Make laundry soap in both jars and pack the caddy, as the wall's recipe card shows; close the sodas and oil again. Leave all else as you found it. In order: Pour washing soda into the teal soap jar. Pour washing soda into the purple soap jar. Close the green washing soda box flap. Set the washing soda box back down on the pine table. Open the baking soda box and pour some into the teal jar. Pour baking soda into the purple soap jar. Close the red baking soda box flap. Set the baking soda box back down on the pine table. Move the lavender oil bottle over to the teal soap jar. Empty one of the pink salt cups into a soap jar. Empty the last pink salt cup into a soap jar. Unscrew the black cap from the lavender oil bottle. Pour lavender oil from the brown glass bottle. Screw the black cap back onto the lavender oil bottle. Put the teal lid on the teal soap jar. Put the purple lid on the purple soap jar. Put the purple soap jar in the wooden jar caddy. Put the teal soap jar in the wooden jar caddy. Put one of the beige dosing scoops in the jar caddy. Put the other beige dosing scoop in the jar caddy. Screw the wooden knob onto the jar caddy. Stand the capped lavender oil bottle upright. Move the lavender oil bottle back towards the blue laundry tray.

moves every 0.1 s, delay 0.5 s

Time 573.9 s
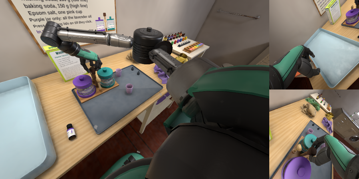C547 R448583361498600500577502564029t515524624i523569625m506568625r490543556l478542551e514533331 L369547230501600500545500411029t515483624i515422625m506456574r490460566l478461559e404546144 E458542

R501500500500451500500r500498506l500499503
R500500500500450500500r500499505l501497504
R500499500500450501500m500502500r500499503l501499505
R500499500500451501500i500501500r500500502e537502499
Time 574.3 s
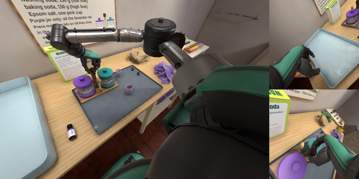C547 R448583361498600498530502595034t515522624i523572625m506570625r490543556l478542551e526526335 L369548230501600500545500411029t515483624i515422625m506456574r490460566l478461559e404547144 E458542

R500499500500451501500r500500502l500500503
R500499500500451501500r500500502
R500500501500454501500r500500502l500500502
R500500502499456501500r500500502
